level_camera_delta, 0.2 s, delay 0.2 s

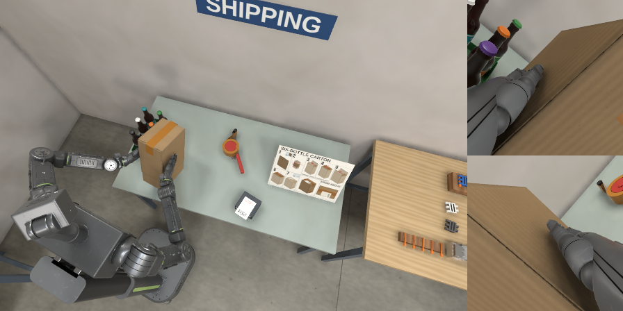R -387 1346 563, -72 11 69, 68 33 65, 24, tips 47 87 62, 22 120 83, 4 129 86, -15 121 83, -34 103 72. L -452 1347 595, 98 11 -14, -9 -33 -94, 27, tips 47 -87 62, 23 -121 79, 3 -131 83, -15 -123 80, -33 -102 73. Base. Camera 2370, 0 91 40, 100 0 0

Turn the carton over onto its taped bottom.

R506484520468500516498t500500500i500500500m501496504r501499501 L512483518467504515485t499500500i500502503m501508508r500502502l500501500 B500500500
